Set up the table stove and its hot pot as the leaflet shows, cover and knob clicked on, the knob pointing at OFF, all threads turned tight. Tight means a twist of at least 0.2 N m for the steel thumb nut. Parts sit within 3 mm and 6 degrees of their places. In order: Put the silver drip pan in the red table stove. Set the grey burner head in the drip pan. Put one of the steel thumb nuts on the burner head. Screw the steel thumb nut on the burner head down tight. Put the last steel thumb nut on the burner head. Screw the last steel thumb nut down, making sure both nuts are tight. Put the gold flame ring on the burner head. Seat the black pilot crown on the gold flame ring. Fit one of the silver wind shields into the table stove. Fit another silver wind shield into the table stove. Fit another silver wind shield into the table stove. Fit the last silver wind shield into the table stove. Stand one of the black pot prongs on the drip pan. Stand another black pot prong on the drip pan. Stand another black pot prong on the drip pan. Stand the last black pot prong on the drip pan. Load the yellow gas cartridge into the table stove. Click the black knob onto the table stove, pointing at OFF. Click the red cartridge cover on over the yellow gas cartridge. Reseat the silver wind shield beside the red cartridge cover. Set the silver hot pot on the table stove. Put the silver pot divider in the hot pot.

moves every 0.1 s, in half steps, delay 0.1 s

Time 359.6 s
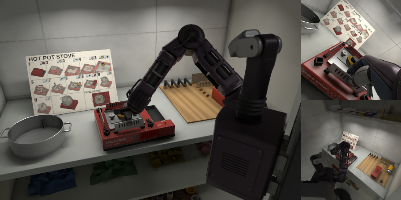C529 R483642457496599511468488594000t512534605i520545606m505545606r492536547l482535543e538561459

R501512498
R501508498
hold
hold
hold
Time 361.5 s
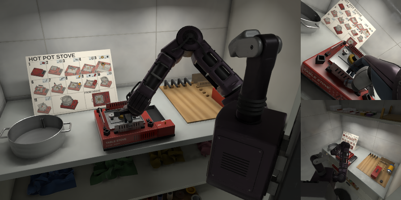C529 R483644457496599511468488594013t513526605i520551605m505552605r492534552l482533547e537562459

Rr500500502
Rr500500502l500500501
Rl500500501
R501492498t500498500i500502500m500501500r500500502
R501482498l501499501
R512468495l501499501
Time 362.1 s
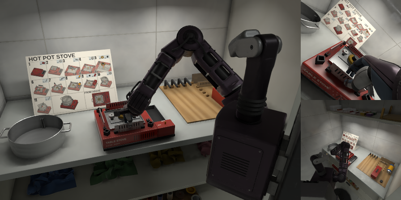C529 R483644457496599511468488594013t513526605i520552605m505552605r492533555l481534549e537562459

R531460488e534468497
R549460481e541462495
R561470478e543464496
R554480480
R537488486
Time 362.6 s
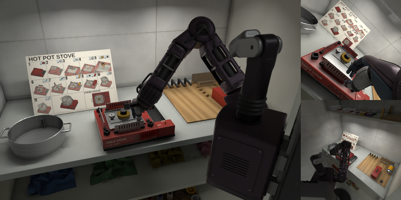C529 R495635453496599511468488594015t512525605i520553605m505553605r492533555l482533550e547553459

R521494492
hold
hold
hold
hold
hold
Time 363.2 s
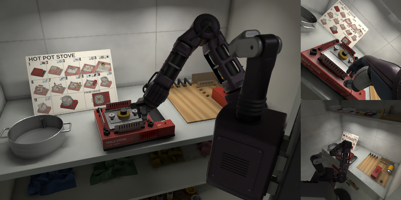C529 R498634453496599511468488594015t512525605i520553605m505553605r492533555l482533550e549552459

B500499506
B500496517
B499493531
B499490543
R501498498 B499488553
B500485561
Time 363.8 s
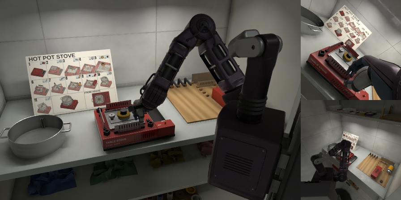C529 R494634448495599511460488591015t512525605i520553605m505553605r492533555l482533550e544552458

B500484569
B500483575
B500482578
B500481579
R501500498 B499482579
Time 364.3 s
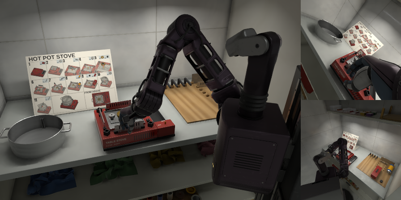C529 R483634431493599509439488578015t512525605i520553605m505553605r492533555l482533550e530552454

B499483575
B500484569
B500485562
B500488554
B499490543
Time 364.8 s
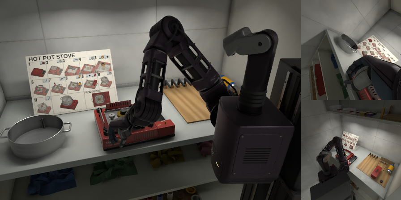C529 R478634412490599507420488559015t512525605i520553605m505553605r492533555l482533550e516552446

B499493532
B500496520
hold
hold
hold
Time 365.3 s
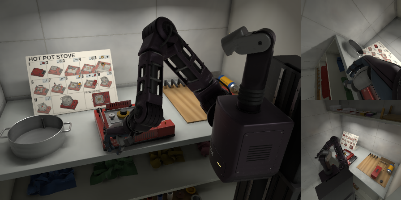C529 R477634404490599506414488550015t512525605i520553605m505553605r492533555l482533550e512552442

hold
E496500
E477500
E446502
E412503
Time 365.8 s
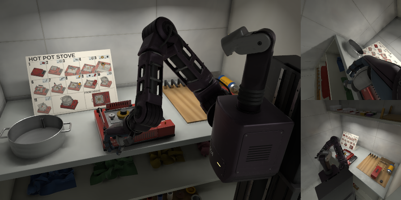C529 R477634404490599506415488551015t512525605i520553605m505553605r492533555l482533550e512552442

E389504
E384505
E398504
E430503
hold
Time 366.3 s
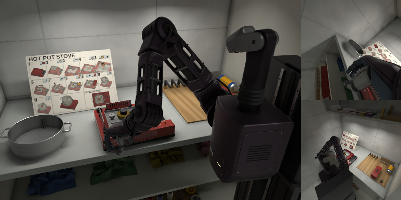C529 R477634404490599506415488551015t512525605i520553605m505553605r492533555l482533550e512552442

hold
hold
hold
hold
hold
R501482498
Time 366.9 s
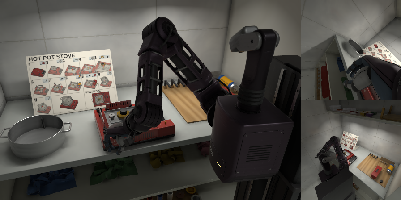C529 R477634404490599506415488551015t512525605i520553605m505553605r492533555l482533550e512552442

R501464498
R503444499499500497500e541468511
R503436499e549464512
R501444498499500497500e537476514
R501462498
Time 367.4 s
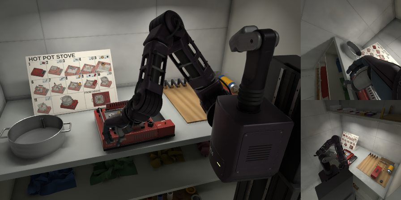C529 R477622404491599505414490551015t512525605i520553605m505553605r492533555l482533550e520546445

hold
R501494498
hold
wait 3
R499500496
hold
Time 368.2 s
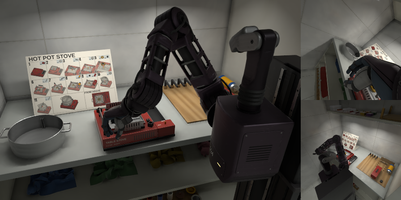C529 R477619404492600505414490551015t512525605i520553605m505553605r492533555l482533550e521545446

hold
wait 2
Re506496496
R501500498
R501500498e506494494
Re506496496
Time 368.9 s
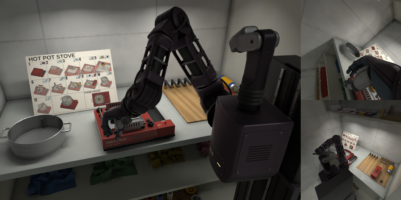C529 R477619404492600505414490551015t512525605i520553605m505553605r492533555l482533550e522545445

hold
hold
hold
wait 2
R496502513500494500500
R489504534500488500500
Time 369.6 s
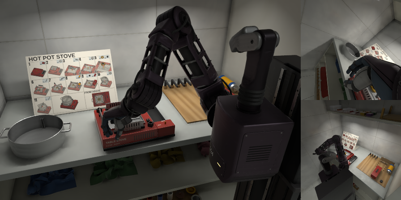C529 R476619404492600505414490550015t512525605i520553605m505553605r492533555l482533550e522544445

R476506568500480500500
R465508594500470500500e498538630
R458512615500464500500e500570668
R457514625500462500500e506612687
R462512629500462500500e523644682
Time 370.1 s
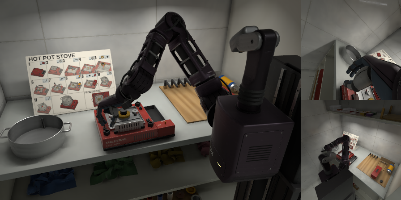C529 R468621426491600502405491528015t512525605i520553605m505553605r492533555l482533550e522553471

R472512632500464500500e546658660
R486510632501468503500e565660629
R503506633501472503500e578652597
R519504635502478501500e584638570
R532504633502482501500
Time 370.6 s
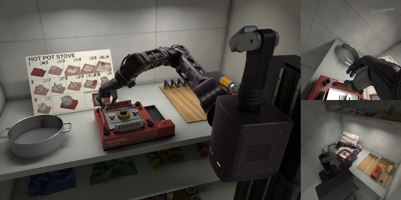C529 R465624464490600499401490498015t512525605i520553605m505553605r492533555l482533550e539598512

R545504626503486499500
R554502623501490498500e579588517
R562500619e585558509
R568498619503500499500e591530505
R574496615503506499500e592512501
